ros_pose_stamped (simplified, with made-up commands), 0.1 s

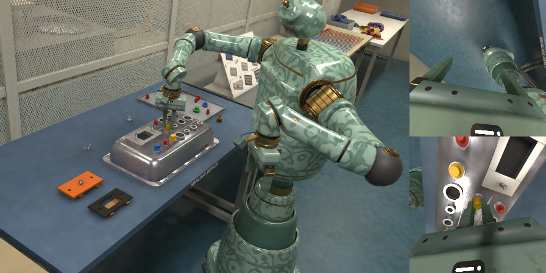R 467 -98 121, -1 0 -100, 98 -20 -1, 16. L 294 383 211, 0 0 -100, 0 -100 0, 110. Base. Camera 729 1237 839, -26 -84 -48, -97 21 15
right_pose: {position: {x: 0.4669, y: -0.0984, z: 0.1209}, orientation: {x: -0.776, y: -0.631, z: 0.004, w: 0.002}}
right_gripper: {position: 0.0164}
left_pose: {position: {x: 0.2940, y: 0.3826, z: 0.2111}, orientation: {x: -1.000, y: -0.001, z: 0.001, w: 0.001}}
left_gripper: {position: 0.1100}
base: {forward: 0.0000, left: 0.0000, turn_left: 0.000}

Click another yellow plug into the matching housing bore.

right_pose: {position: {x: 0.4672, y: -0.0988, z: 0.1149}, orientation: {x: -0.776, y: -0.631, z: 0.004, w: 0.002}}
right_gripper: {position: 0.0000}
left_pose: {position: {x: 0.2937, y: 0.3826, z: 0.2111}, orientation: {x: -1.000, y: -0.001, z: 0.001, w: 0.001}}
base: {forward: 0.0001, left: 0.0000, turn_left: 0.000}
